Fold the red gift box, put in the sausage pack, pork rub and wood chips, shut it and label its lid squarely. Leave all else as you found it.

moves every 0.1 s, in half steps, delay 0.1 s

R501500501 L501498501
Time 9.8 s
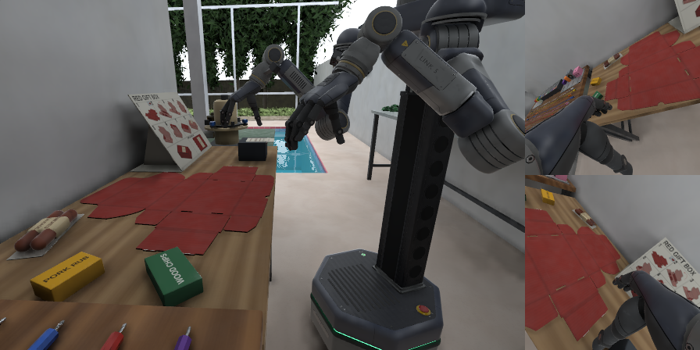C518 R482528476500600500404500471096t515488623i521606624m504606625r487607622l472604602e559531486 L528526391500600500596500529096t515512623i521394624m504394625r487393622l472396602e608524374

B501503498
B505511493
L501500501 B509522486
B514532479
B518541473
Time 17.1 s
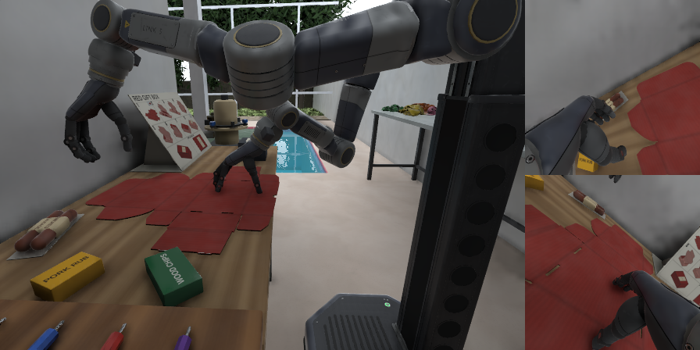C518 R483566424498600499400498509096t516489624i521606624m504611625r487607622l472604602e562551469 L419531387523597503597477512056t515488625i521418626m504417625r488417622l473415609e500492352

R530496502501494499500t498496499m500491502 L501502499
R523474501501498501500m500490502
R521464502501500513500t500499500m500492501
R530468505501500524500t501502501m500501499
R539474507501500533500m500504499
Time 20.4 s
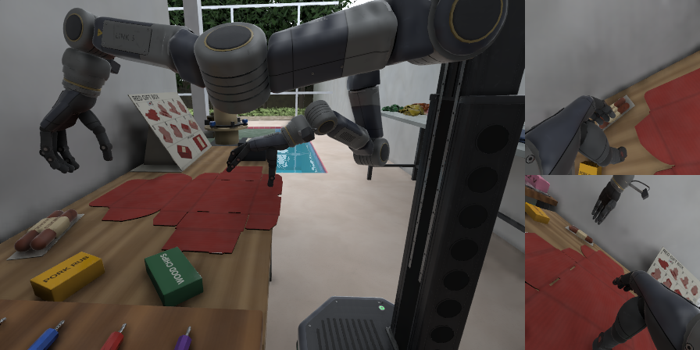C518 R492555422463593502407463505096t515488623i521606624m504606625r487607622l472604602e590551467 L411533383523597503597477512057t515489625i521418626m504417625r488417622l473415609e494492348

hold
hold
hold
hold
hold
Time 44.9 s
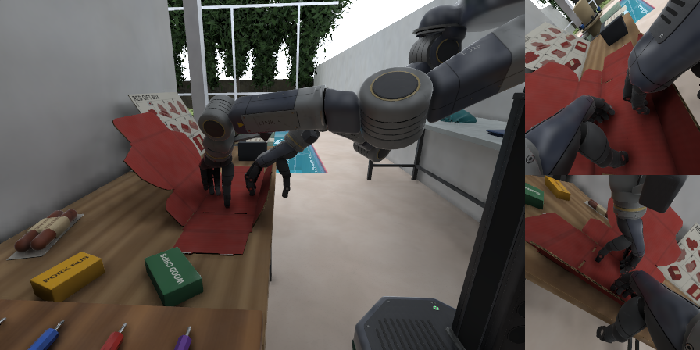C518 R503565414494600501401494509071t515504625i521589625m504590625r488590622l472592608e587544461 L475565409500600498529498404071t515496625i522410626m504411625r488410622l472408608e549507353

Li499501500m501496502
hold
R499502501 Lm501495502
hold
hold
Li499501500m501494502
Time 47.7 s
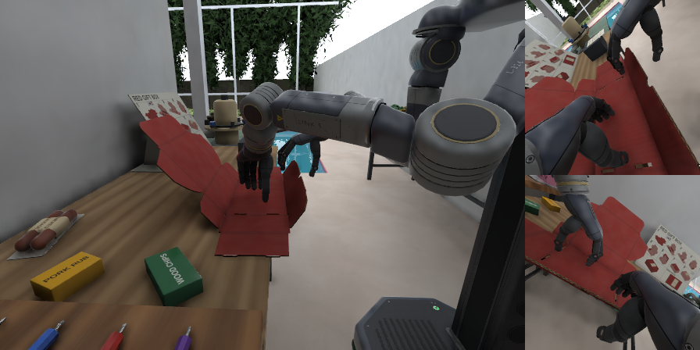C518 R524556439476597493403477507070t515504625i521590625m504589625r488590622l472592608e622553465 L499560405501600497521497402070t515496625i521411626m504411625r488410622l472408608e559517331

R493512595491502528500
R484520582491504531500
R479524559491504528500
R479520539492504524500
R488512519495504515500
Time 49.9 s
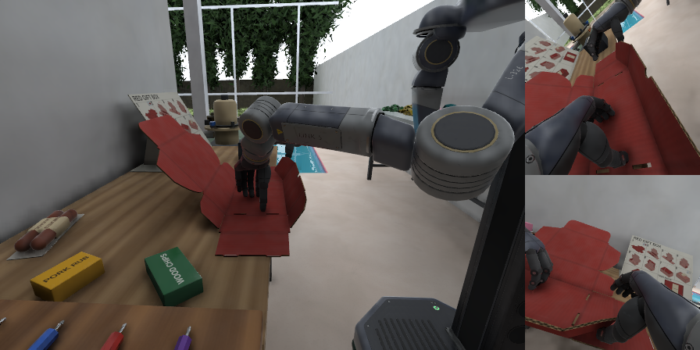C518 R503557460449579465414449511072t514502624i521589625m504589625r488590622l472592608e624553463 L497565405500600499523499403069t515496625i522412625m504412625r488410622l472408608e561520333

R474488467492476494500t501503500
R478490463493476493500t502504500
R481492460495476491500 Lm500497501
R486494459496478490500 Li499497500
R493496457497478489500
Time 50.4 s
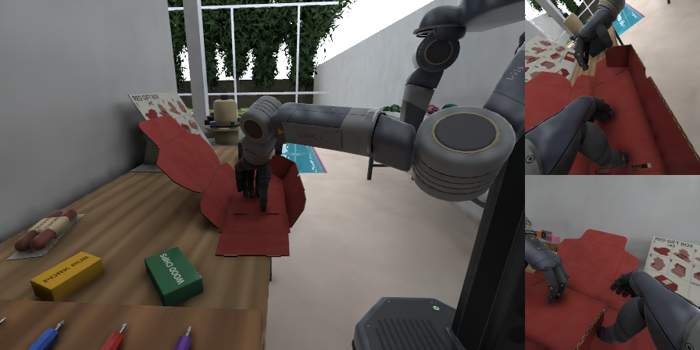C518 R496554450464578449411456495070t514504624i521589625m504589625r488590622l472592608e609552468 L497565405500600499524499403070t515496625i521411625m504411625r488410622l472408608e561520332

R501500455500478489500
R507504455503478489500 L501514499
R510506458505478487500 Lm500497502
R510508461506480489500t502500500 Lm499496502
R505502487504492493500
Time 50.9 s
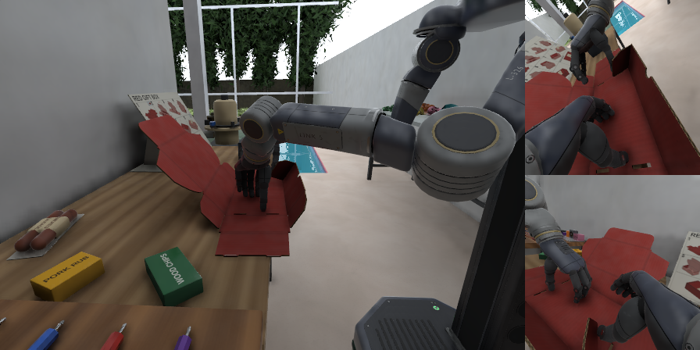C518 R497555438485582444409466475069t515506624i521589625m504589625r488590622l472592608e600549471 L497565404500600499524499403070t515496625i521411626m504411625r488410622l472408608e561520332

R495492530503508497500t502499500 L503514497494500497500
R493490565503518497500 Li500501500
R502498581507524493500t500498500 Li501502500
R503500585509528486500e505498517 Lm499495502
R495498588509526480500t499499500
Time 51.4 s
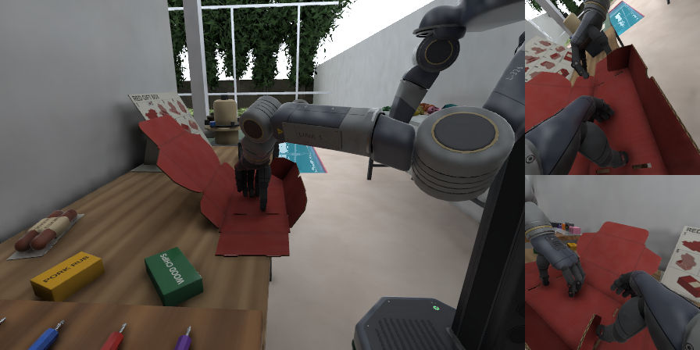C518 R497554447486585449406472480069t516505624i521589625m504589625r488590622l472592608e599548472 L497565405500600499523499403071t515496625i520409625m504412625r488410622l472408608e561520332

R471490585508520476500 Lm499494501
R444484575506516472500
R422486554507512469500t499500500
R412500526504506469500 L501514499
R425522496504502472500 Lm499494502
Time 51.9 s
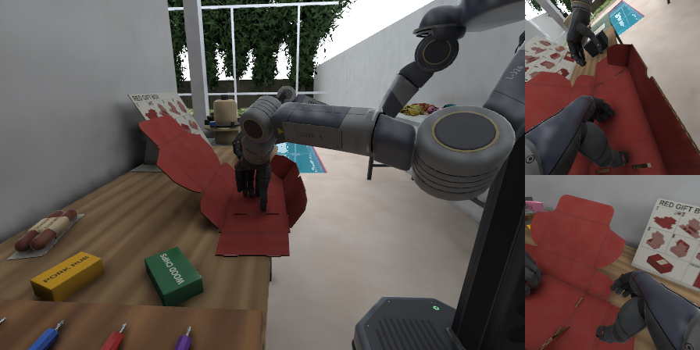C518 R487552468498590457400497497070t515504624i521589625m504589625r488590622l472592608e583538481 L497565405500600499524499403070t515496625i521410625m504411625r488410622l472408608e561519332

R458546473502498479500
R497548465502494487500
R529530470500490494500 Lm498493502
R551508482500488500500
R564494495500486503500 Lm498492502
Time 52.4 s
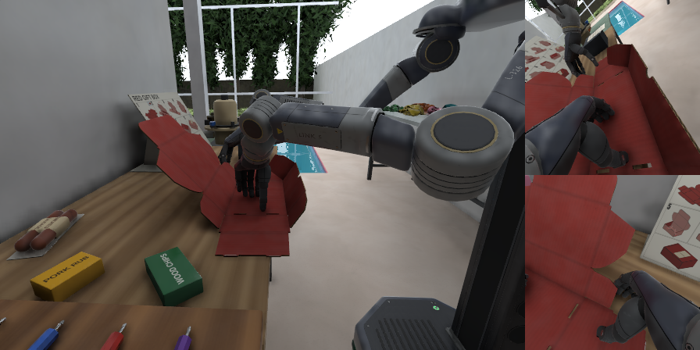C518 R480560464516589458401515493070t515504624i521590625m504589625r488590622l472592608e572529481 L497565405500600499523499403070t515496625i521411625m504412625r488410622l472408608e561519332

R562488493500484508500
R556486483498480513500
R540486473498478510500i500498500
R524486467498476504500 Lm498491502
R508488456499472501500i500497500
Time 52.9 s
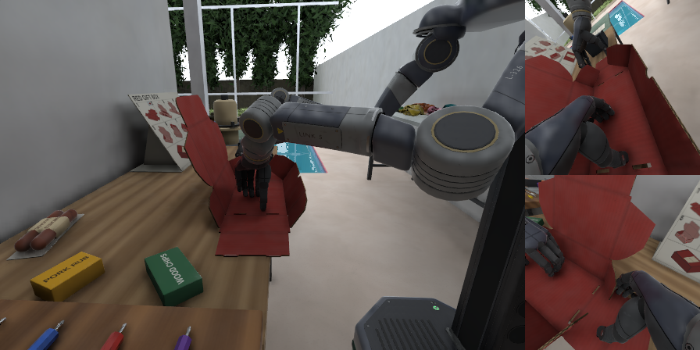C518 R495558460515591461403507478071t515504624i521591625m504589625r488590622l472592608e583538480 L497565405500600499523499403070t515496625i521410625m504411625r488410622l472408608e561519332

R497492448499472501500
R489500445500476500500 Lm499491501
R480508444500482500500i501499500
R487506474i501500500
R508496523500506500500i501501500 Lm498491501
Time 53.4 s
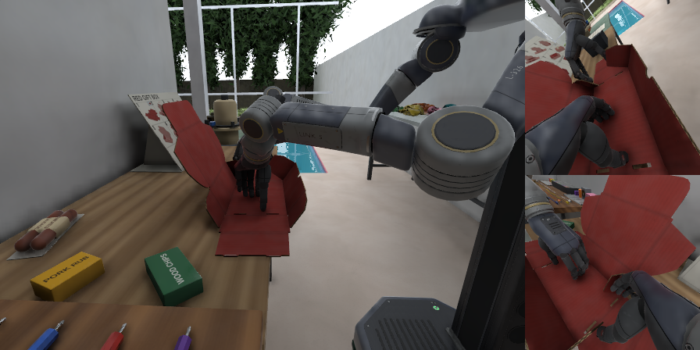C518 R494557446523591465410506456069t515504624i521588625m504589625r488590622l472592608e577535478 L497565404500600498523499403070t515496625i521410625m504411625r488410622l472408608e561519332

R515490563500520500500i500502500
R508494578500530503500 Lm498491502
R512500571504532507500
R534500548509528516500
R554498528514524523500 Lm498490502
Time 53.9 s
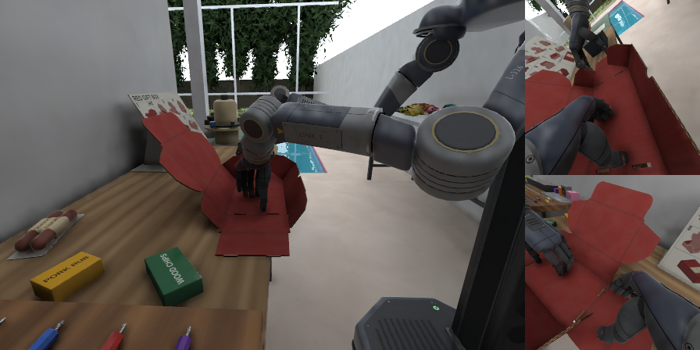C518 R496556460514592462404504473070t515504624i521589625m504589625r488590622l472592608e583539480 L497565404500600498523499403070t515496625i521410625m504411625r488410622l472408608e561519332

R563500520516522526500
R570514516518520525500
R583532509519518523500 Lm498490501
R590546503518516522500
R593554497518514519500
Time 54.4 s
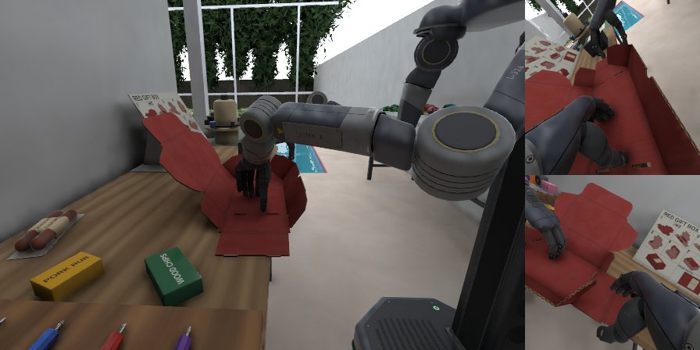C518 R513559466485596477402483493070t515504624i521589625m504589625r488590622l472592608e612552470 L497565404500600499523499403071t515496625i521410625m504411625r488410622l472408608e561519332

R594560494518512519500
R595562493518512519500
R585556494518510516500e629450424
R571546493514508512500
R548532499508506509500
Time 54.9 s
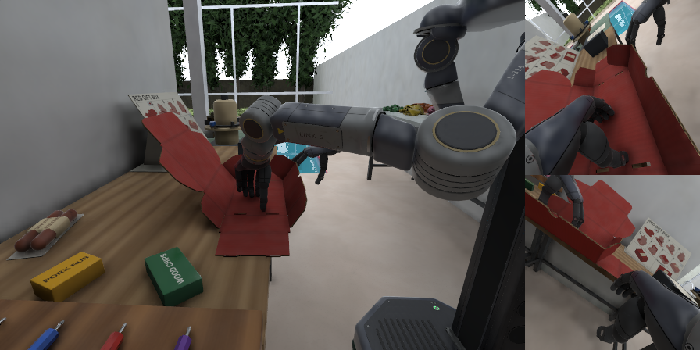C518 R537574465466594496406466500070t515504624i521589625m504589625r488590622l472592608e652546448 L497565404500600499523499403071t515496625i521410625m504410625r488410622l472408608e561519333

R521514502504504504500
R503504500
hold
hold
hold
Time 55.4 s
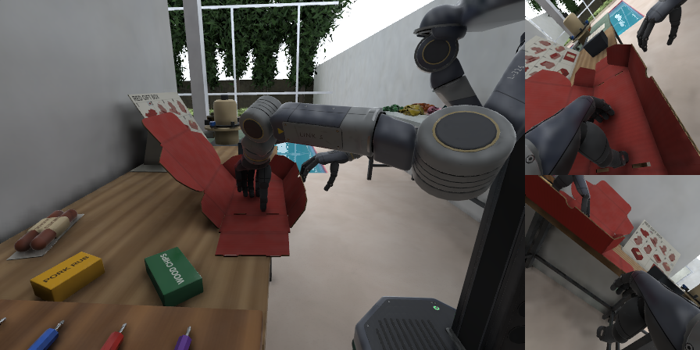C518 R543577465462592501408462502070t515504624i521589625m504589625r488590622l472592608e661541444 L497565404500600499523499403071t515496625i521410625m504410625r488410622l472408608e561519333

Rt501508500i500506500m500493500r500492500l498500500 Lm499490501
Rt502515500i500509499m500487500r500485500l497498501
Ri501517496m500487500l497497501
Ri503517495m500492500l499497501
Ri503517494m500496500r500497500l500499500
Ri502516493r500499500l501498500 Lm498490502
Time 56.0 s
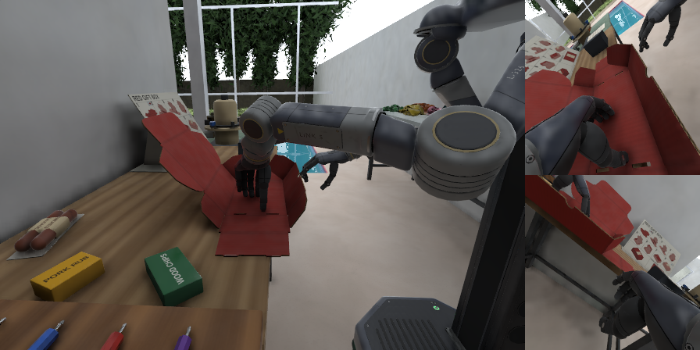C518 R543577465462593501408462502058t517518624i522607622m504575625r488576622l469589609e660541444 L497565404500600499523499403071t515496625i521410625m504410625r488410622l472408608e561519333

Ri501516492
Ri501515490l501496500
Ri501513491l501496500
Ri501511491l501495500
Ri501509491l501495500 Lm498490501
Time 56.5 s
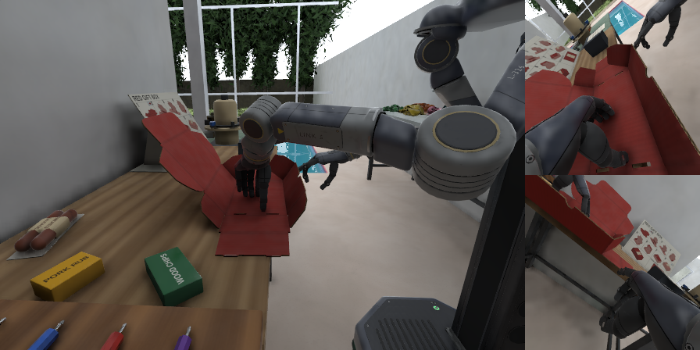C518 R543577465462593501408462502069t517519624i525632609m504574625r488574622l471584610e660541444 L497565404500600499524499403071t515496625i521410625m504410625r488410622l472408608e561519333

Rl501495500
R499504501i501505494l501496500
R490522501500500503500i501505494
R479542501500498508500i501505494
R470550501500498508500i501505494
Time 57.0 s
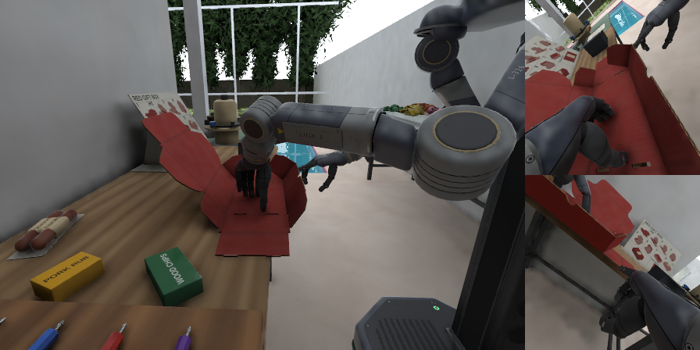C518 R542581465460592501408460502072t517519624i526639602m504574625r488574622l472577610e660541445 L497565404500600499523499403071t515496625i521410625m504410625r488410622l472408608e561519333

R465544500500500508500i501505494 Lm498491501
R460528499500500506500i500505494
R460508499i500504494
R473480501i500503496
R487456501500498500500
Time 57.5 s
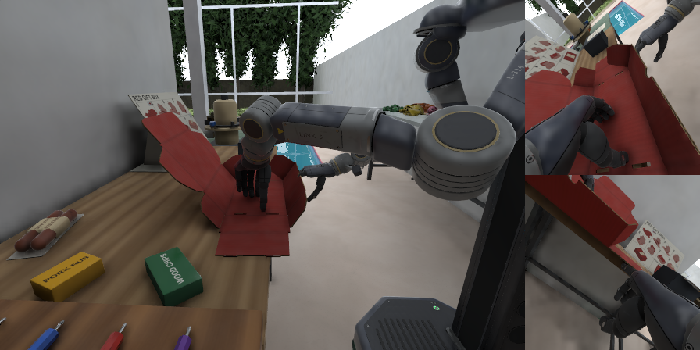C518 R532588465456590501410456501075t517519624i527644597m504574625r488574622l472577610e653546451 L497565404500600499523499403071t515496625i521410625m504411625r488410622l472408608e561519333

R486442500500490497500i501504495
R479438498500484494500
R480448499502478493500
R487462501502476493500i502504493 Li500501500
R493472498502476493500i503504493 Lm501495502
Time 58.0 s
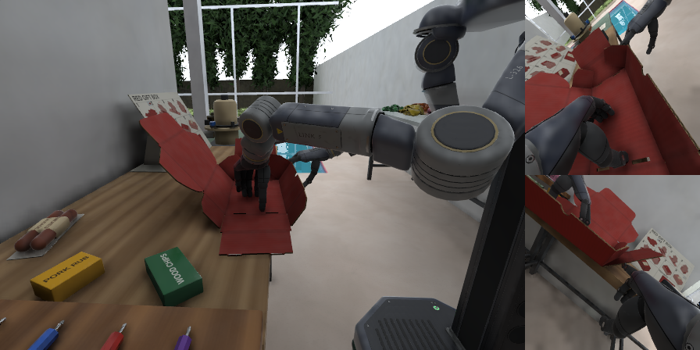C518 R527574465461592496409461489075t517519624i526645595m504574625r488574622l472577610e646549453 L496565404500600499524499403073t515496625i521410625m502407625r488410622l472408608e561519333

R496476498500476492500 Lm501496502
R494476500500474494500i504504493 Lm502497502
R492478500502474496500
R490484498503474494500i504504493 Lm502498502
R490486498503474494500
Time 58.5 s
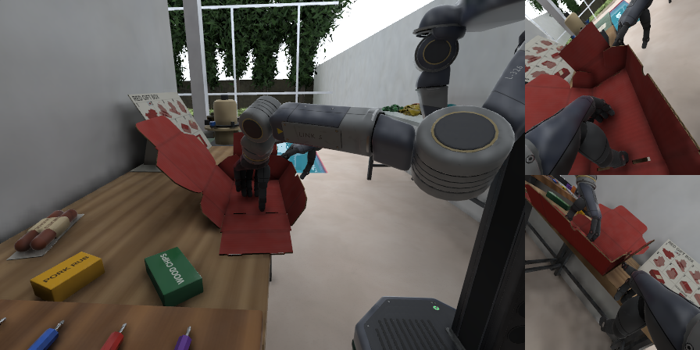C518 R526568464469594489412467467076t517519624i527646594m504574625r488574622l472577610e634552458 L496565404499600499524499403072t515496625i521411625m503407626r488410622l472408608e561519332

R489486497503474494500i503504493 Lm502499502
R487486495503476494500i502504493 Lm502499501
R489486491504476493500 Lm502500501
R489488486506476492500i501504493
R489492480507476490500 Lm501500501
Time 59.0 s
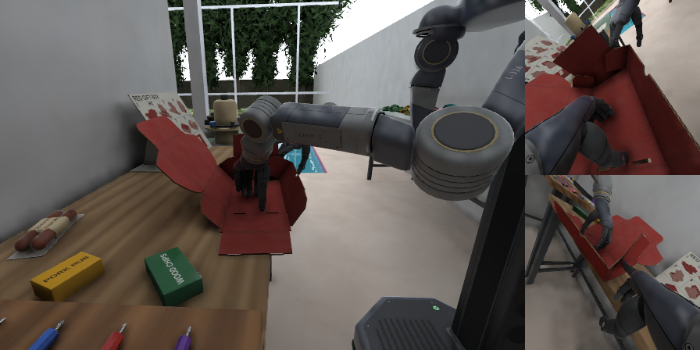C518 R523565463478596486420473447076t517519624i527647593m504574625r488574622l472577610e621553464 L496565405499600499524499403071t515496625i521411625m504409626r488410622l472408608e561519332

R488492476507478490500i501504493
R487492474507480490500i502504493 Lm501500501
R488494478506484492500i504504493
R499498496501498499500i505504493
R509504516496514507500i506504493 Li500499500
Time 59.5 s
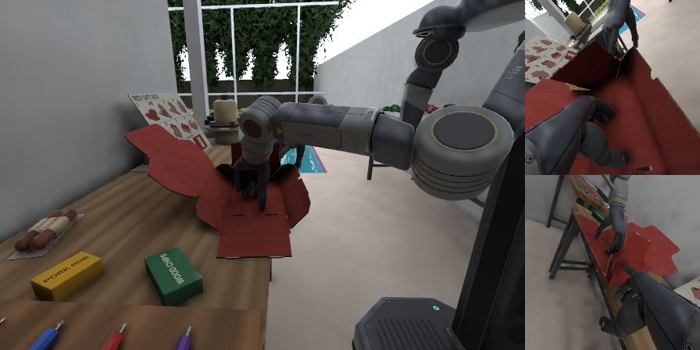C518 R520563459487598488428482433075t517519624i526645595m504574625r488574622l472577610e610551469 L496565404499600498524499403069t515496625i521412625m504413625r488410622l472408608e561519332

R515510530493524513500i506504493 Lm501495502
R519516534491528514500i505504493
R517524533493530513500i504504493 Lm501495502
R519526529494530508500i501504493 Li500499500
R535512525497526506500i497504494 Lm501494501
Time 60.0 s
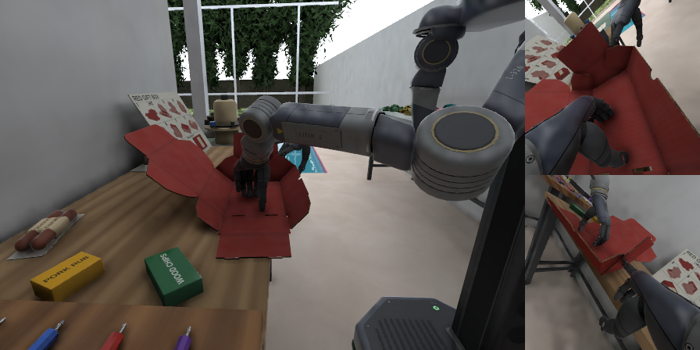C518 R524567466474595485417470453077t517519624i531650588m504574625r488574622l472577610e622553463 L496565404499600498524499403070t515496625i521411625m504412625r488410622l472408608e561519332

R552490523500522503500i494503496
R558460512503516497500i494500500
R555434494505508490500i498495508 Li500501500m500493501
R535416473508496482500i501492511 Li500501500
R507410455509488478500
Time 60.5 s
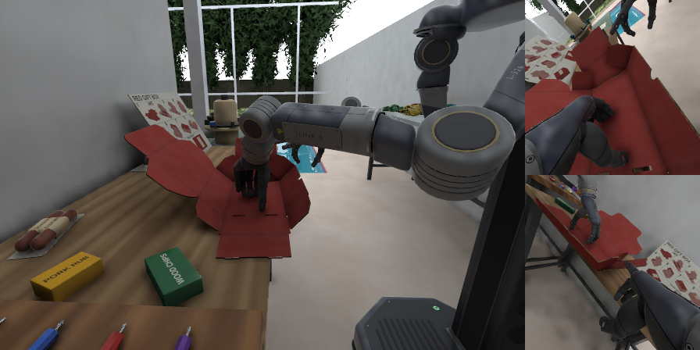C518 R537558469475596491410473466077t517519624i525649590m504574625r488574622l472577610e634552457 L496565404499600498524499403071t515496625i521410625m504411625r488410622l472408608e561519332

R473420443506488480500 Lm501493502
R449432438506490486500i501499501
R448446445505490490500e388480542
R459460456502492493500 Li500501500m501492502
R477480478502496496500
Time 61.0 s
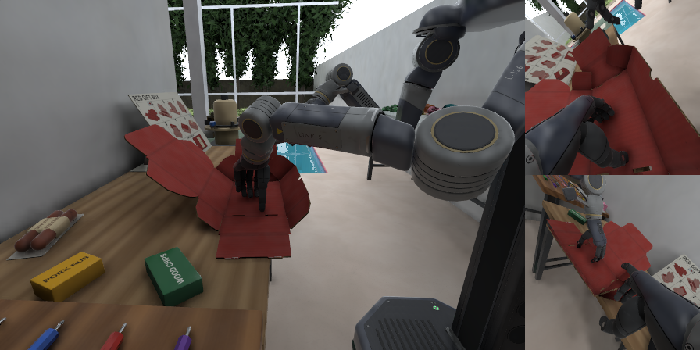C518 R528539454489599495411488455074t517519624i527643597m504574625r488574622l472577610e606551469 L496565404499600499524499403070t515496625i521410625m504412625r488410622l472408608e561519332

R493494493 Li500501500m501491502
hold
hold
R494498470499498501500t498488500i498483515m500513500r500512500l500510500 Lm500491501
R483498436t498485500i494452528m500516500r500515500l500515499 Li500499500
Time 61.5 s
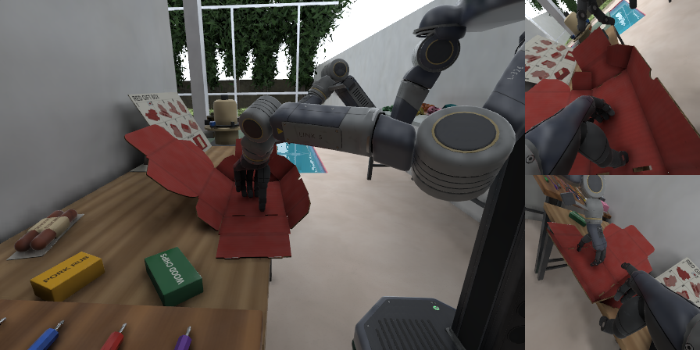C518 R526538451491599495412490454075t517519624i527643597m504574625r488575622l472577610e601549471 L496565404499600498524499403070t515496625i521411625m504411625r488410622l472408608e561519332

R480500412500496500500i495454524
R477508406500496500500 Lm500490501
R484538430i499486503r500502500
R491570464499498501500
R492584488
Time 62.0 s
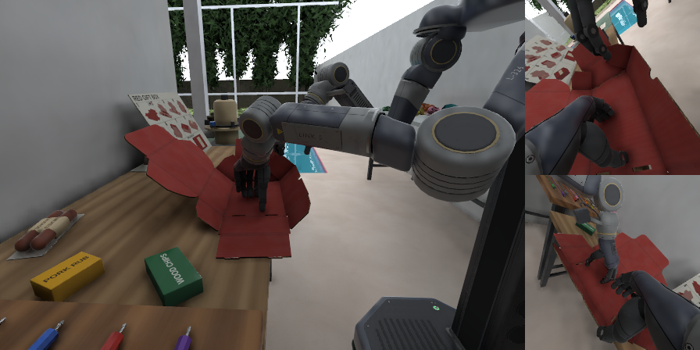C518 R521543430491599495413490452071t515505624i521592625m504589625r488590622l472592608e597548467 L496565404500600498524499403071t515496625i521410625m504411625r488410622l472408608e561519332

R489584500
R473570503 Lm501491502
R458552502500500500500
R449534501
R450528500 L507510502m501490502
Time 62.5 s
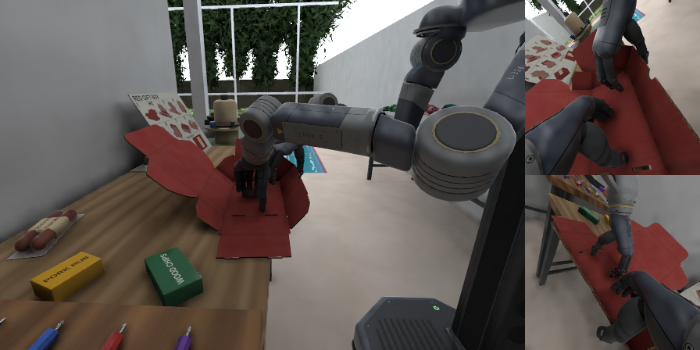C518 R514562429491599495413490451071t515504624i521589626m504589625r488590622l472592608e605551466 L496565404499600498524499403071t515496625i521410625m504411625r488410622l472408608e561519332

R462528500 L507486493496496496500
R473532501 L506458483497490497500
R487522501 L505424473497486500500m500501499e495472469
Rt500501500 L507408466497482500500m499508499e495464463
L510416463501476499500m499508499
